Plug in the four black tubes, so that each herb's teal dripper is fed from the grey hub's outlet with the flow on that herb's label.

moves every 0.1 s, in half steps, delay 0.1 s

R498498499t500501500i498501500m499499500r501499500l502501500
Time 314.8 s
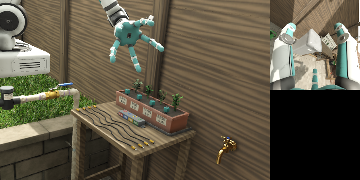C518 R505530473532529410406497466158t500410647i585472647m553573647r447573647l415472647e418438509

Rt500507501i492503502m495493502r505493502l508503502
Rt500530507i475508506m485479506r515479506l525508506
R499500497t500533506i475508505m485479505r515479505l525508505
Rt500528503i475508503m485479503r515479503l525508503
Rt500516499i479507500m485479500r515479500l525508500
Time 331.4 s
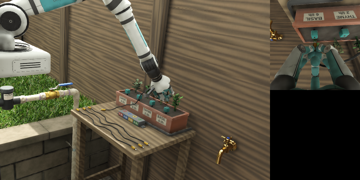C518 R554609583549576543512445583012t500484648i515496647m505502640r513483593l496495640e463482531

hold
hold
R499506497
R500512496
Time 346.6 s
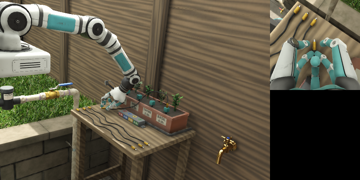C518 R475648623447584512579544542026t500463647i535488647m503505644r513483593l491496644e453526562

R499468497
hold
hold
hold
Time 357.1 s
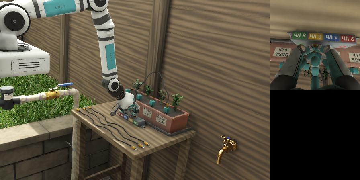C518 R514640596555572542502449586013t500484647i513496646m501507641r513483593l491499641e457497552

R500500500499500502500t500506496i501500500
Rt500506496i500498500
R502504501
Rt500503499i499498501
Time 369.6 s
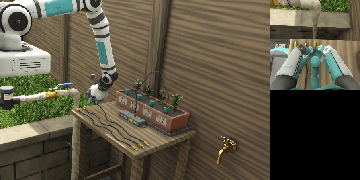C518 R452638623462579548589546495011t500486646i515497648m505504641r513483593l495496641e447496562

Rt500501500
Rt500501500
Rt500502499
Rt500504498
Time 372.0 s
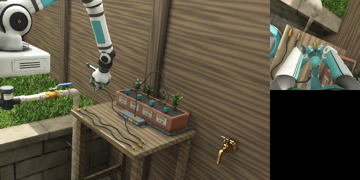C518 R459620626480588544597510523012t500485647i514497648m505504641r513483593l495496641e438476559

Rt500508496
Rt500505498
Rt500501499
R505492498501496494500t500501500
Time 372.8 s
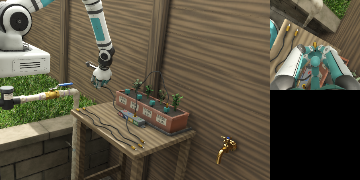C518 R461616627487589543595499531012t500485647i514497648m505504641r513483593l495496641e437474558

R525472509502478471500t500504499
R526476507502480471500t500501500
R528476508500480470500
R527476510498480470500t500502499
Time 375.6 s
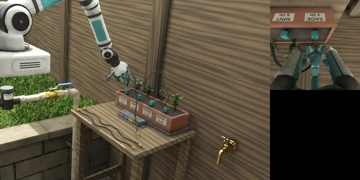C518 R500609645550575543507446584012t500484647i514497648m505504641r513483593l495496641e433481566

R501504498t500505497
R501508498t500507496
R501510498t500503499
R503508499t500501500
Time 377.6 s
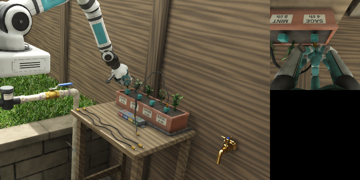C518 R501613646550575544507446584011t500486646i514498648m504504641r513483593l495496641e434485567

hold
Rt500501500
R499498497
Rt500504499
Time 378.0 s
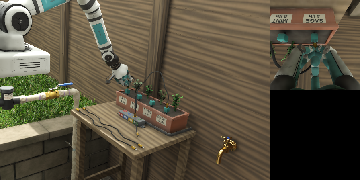C518 R501613646550575544507446584012t500484647i514497648m504504641r513483593l495496641e435485567

R499500497t500506497
R500506496t500508496
R500508496t500509495
Rt500510494
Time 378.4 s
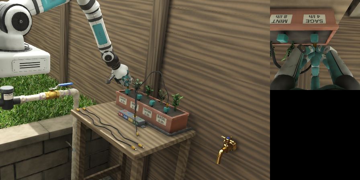C518 R501614646550575544507446584011t500486647i514498648m504505641r513483593l494496641e435486568

hold
hold
Rt500499501l518507484
Rm489484484
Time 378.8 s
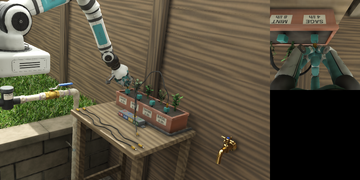C518 R501614646550575544507446584010t500487646i513498647m503505640r513483593l495498641e435486568

hold
Rt500502499
R499504497501500503500t500506495l518508484
R502508496501500507500t500510491
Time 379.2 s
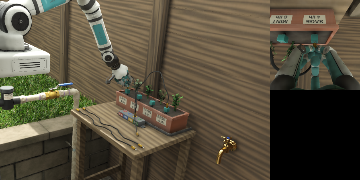C518 R501614646550575544507446584011t500485647i513497647m503504640r513483593l495497640e435486568

R503512495500500509500t500511490
R500516496t500506496m489484484
R499518497t500500502
R498522495t500498503m490483484
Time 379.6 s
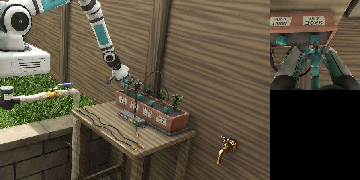C518 R501615646547577544509446584010t500488644i512498647m502505640r513483593l494498640e436487567

R498526495t500503499i493499497m491483484
R497528494t500508493
R497526494i493500497
R497530494t500506495
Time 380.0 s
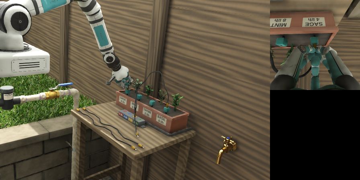C518 R501616646547576544509446584010t500488645i512498647m502506640r513483593l494498640e436488568

R497534494
R497538494
R497542494
R502502501500500500500
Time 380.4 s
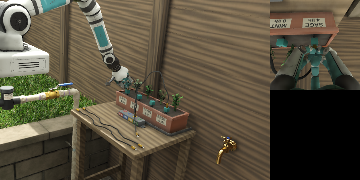C518 R501617646548575545509445583010t500490642i511500646m499508639r513483593l492501640e436489568

R502500501496500503500t500501500
Rt500503498
Rt500505495
Rt500505495m491483485
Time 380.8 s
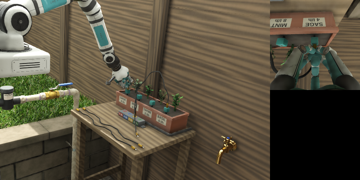C518 R501617646548577543510446584010t500489642i511499647m501507639r513483593l493499640e436488568

Rt500505495
R499504497t500504496i503498500m497494496l509503495
R497504496499498502500t500482502i510497500m506509500l490497500
Rt500482502i510497500
Rt500484501i510497500m507509501l490496500
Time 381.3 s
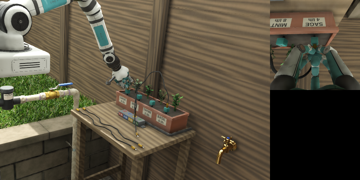C518 R501617646547577543509447584013t500486640i514497646m502508640r513483593l492499640e436488568

Rt500494499i510496499m507507506l492497505
Rt500496501i511495500m503501505l498498505
Rt500492505i512494501m501498504l502500504
Rm500497503l502500503
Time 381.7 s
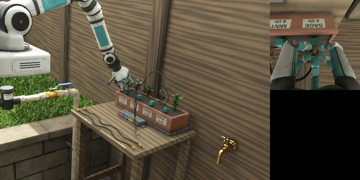C518 R501617646547577543509447584031t500470642i526493646m511518644r513483593l481495643e436488568

hold
hold
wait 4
R500500496
hold
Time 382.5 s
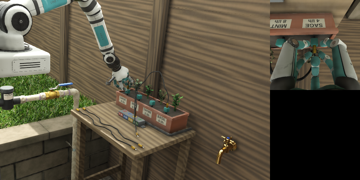C518 R501617646547577543509447584035t500463647i535489647m511515647r513483593l482495646e436488568

hold
R500498496
hold
R496486491
R483460480
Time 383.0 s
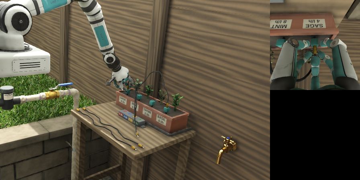C518 R501617646547577543509447584035t500463647i535489647m511515647r513483593l482495646e436488568

R472434467500500500500
R467420455
R472418447496496503500
R481428438491486504500
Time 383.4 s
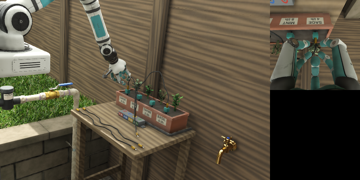C518 R496606640547577543509447584035t500463647i535489647m511515647r513483593l482495646e432475563

R492446434487478507500
R500470444486478506500
R505486453486480506500
R507492456486480506500
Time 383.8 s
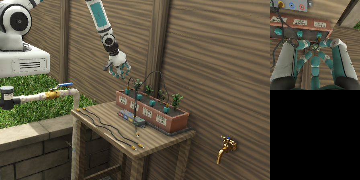C518 R493594628538582543500454589035t500463647i535489647m511515647r513483593l482495646e430462552

R513494446481478506500
R514500435477476506500
R519506433474476507500
R520512436474476507500
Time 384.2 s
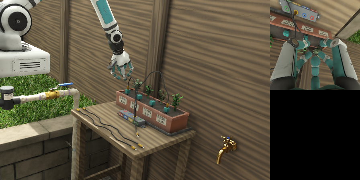C518 R496593616527590535484468594035t500463647i535489647m511515647r513483593l482495646e433459546

R522516437474476507500
R521518439472476506500
R523522440472478506500
R523526440469480506500
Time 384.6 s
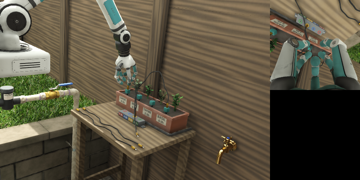C518 R500598602517596520468486594035t500463647i535489647m511515647r513483593l482495646e437461544

R523528440470480505500
R522532441470480505500
R524534442469482506500
R524536442468482505500
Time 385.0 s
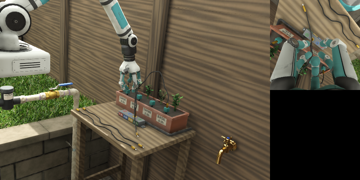C518 R505604589512599500454505589035t500463647i535489647m511515647r513483593l482495646e443467545

R523540444469482504500
R523544444469482504500
R523548444469484504500
R523550444467484503500
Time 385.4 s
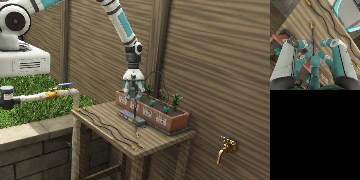C518 R510612578509598481444521580035t500463647i535489647m511515647r513483593l482495646e449476547

R522556446466484505500
R520564449468484505500
R519574451469484504500
R516578457470486502500
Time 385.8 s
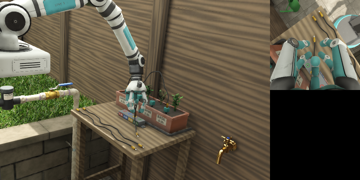C518 R516627565509590456433538563035t500463647i535489647m511515647r513483593l482495646e455491551

R511572472481492501500
R505556487
R501528494
R498508495
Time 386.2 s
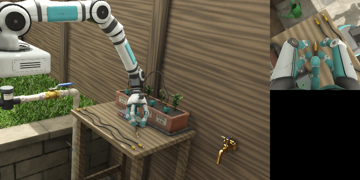C518 R518640560511584447429544555035t500463647i535489647m511515647r513483593l482495646e459509553

R499498497
hold
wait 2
R499498502
hold
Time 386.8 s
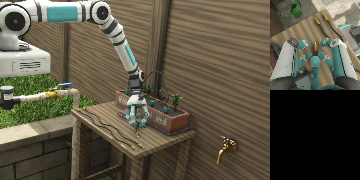C518 R518641560511584447429544555035t500463647i535489647m511515647r513483593l482495646e459509553

hold
R498502499
R497514501498502499500
R497530501
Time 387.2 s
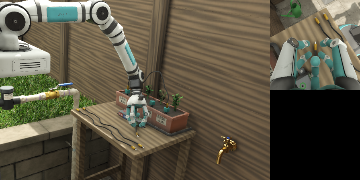C518 R518642560511584447429544555035t500463647i535489647m511515647r513483593l482495646e459510554

R497536501
R498532499
R498524499
R499518497
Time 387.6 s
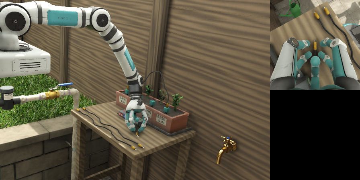C518 R517649560511584446430545555035t500463647i535489647m511515647r513483593l482495646e459517554

R499512497
R499510497
Rm499503501l498501502
R498508495m497507502l496502503
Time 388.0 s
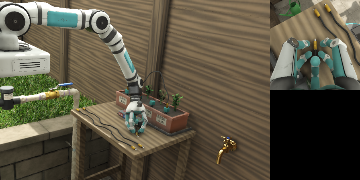C518 R518651561511584446430545555034t500463647i535489647m512512646r513483593l484493645e459520555

Rm496510503l494504504
Rm494512503l491505504
Rm487498500l508508500
Rm483487488l519510487
Rl518509487
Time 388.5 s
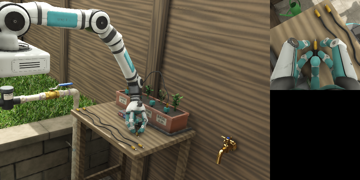C518 R518650561511584446430545555033t500463647i535489647m511512647r513483593l486494647e459520555

Rm492494492l509504492
Rm492495494
Rm493495495l508504495
Rm493496496l507503496
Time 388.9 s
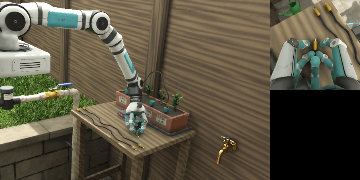C518 R518652561511584446430545555029t500463647i535489647m507506642r513483593l493496643e459520555

hold
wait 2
R498492495
R498484495
R499472497
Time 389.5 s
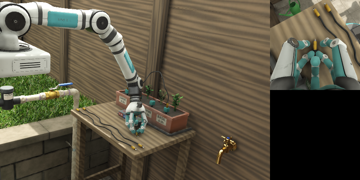C518 R517651560511584446430545555029t500463647i535489647m507506643r513483593l493496643e459520555

R498462499
R498464499
R499480497499500502500
hold
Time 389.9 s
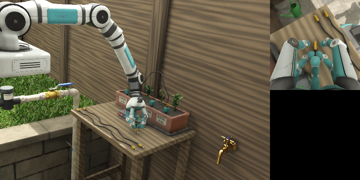C518 R517644560511584446430545555029t500463647i535489647m507507643r513483593l493496643e459513554

hold
hold
Rt500504500i496501500m494496499l505503500
Rt500520500i490503502m487485485l518508485
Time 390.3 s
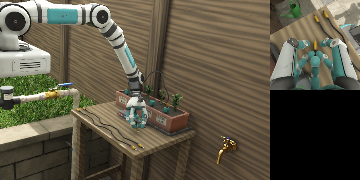C518 R517644560510584446430544555029t500463647i535489647m507507643r513483593l493496643e459513554

Rt500520500i490503502m487484485l519508485
Ri489504501l519508485
Ri487504498m485486485l518510485
hold
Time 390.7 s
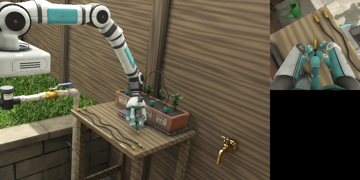C518 R517644560510584446430544555016t500482648i524492649m508504643r513483593l495494643e459513554

Ri494502498
Ri494502498
Ri493502497
hold
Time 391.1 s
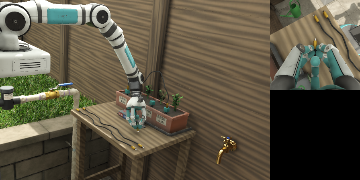C518 R517644560510584446430544555016t500482648i517495648m508504643r513483593l495494643e459513554

Ri497501499
Ri498500499
Ri499500499
hold
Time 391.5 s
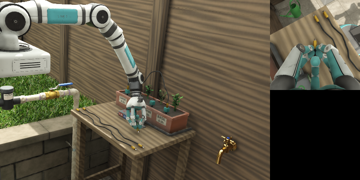C518 R517644560510584446430544555016t500482648i517495648m508504643r513483593l495494643e459513554

hold
hold
R498478499509506496500
R496458500519510494500
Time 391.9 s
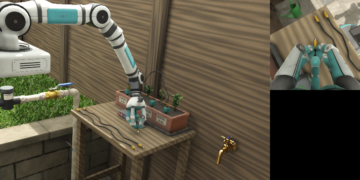C518 R517644560510584446430544556016t500482648i517495647m508504643r513483593l495494643e459513554

R492450502526514493500
R489456508527516492500
R489462512528518490500
R486468513530518491500
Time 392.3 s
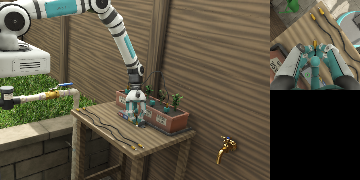C518 R516635562511592462439537571016t500482648i517495647m508504643r513483593l495494643e458498550

R486472513530518491500
R485474515530518491500
R484476517528520490500
R483478518528520490500
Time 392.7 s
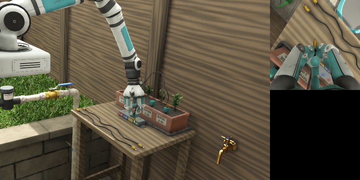C518 R513630566513597479450525583016t500482648i517495647m508504643r513483593l495494643e456486546

R483482518527520492500
R485484519529518493500
R484486521530518491500
R484486521528520490500
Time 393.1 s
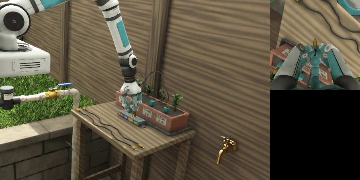C518 R510626572519598499466507594016t500482648i517495647m508504643r513483593l495494643e454478543

R483488523527520492500
R482490525527520492500
R481492526527520492500
R481494528527520492500
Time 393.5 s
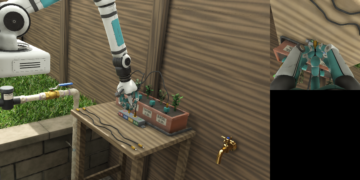C518 R507624577526596513479492598016t500482648i517495647m508504643r513483593l495494643e451474542

R482496529528520490500
R484498530528520490500
R486502531528520490500
R487504534528518490500
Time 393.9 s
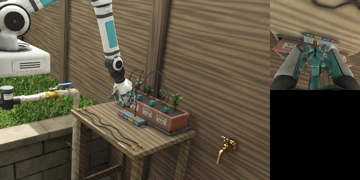C518 R504623585537588529495470595016t500482648i517495647m508504643r513483593l495494643e450473543

R489506537528518490500
R493510539528518490500
R500516543529518488500
R506524544529516488500
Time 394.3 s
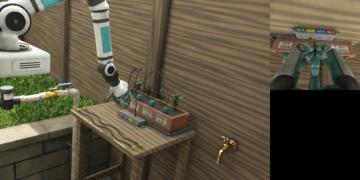C518 R502625594548578541505452587016t500482648i517495647m508504643r513483593l495494643e449477549

R513528539521510491500
R520526531510504494500
R514516516504500497500
hold
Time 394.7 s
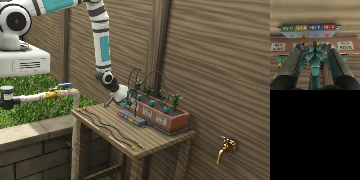C518 R505630602555570546507441580016t500482648i517495647m508504643r513483593l495494643e451488555

R499498497
hold
hold
R501506498
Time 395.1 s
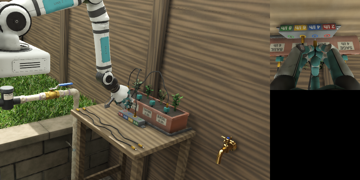C518 R506631603555569547507441580016t500482648i517495647m508504643r513483593l495494643e451489555

R502514496
R503512499
R504506502
R502504501
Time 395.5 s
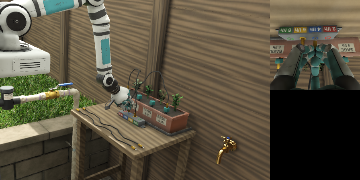C518 R506633603555569547506441580016t500482648i517495647m508504643r513483593l495494643e452491555

R503504499
R504502500
R503502499
R501504498
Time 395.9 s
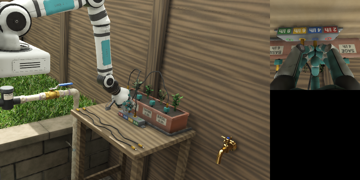C518 R507634603555569547506441580016t500482648i517495647m508504643r513483593l495494643e452493556

R499506497
hold
Ri497500500
Rt500503498i495500499
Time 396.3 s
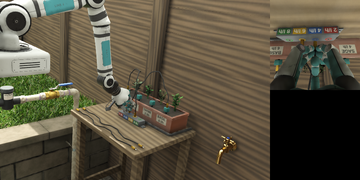C518 R507635603555569547506440580016t500483647i517495647m508505643r513483593l494495643e452493556

Rt500505497i494500499
Rt500507495i493500497
R496508498498500499500i492499496
R496512498496500498500t500502500i492499495
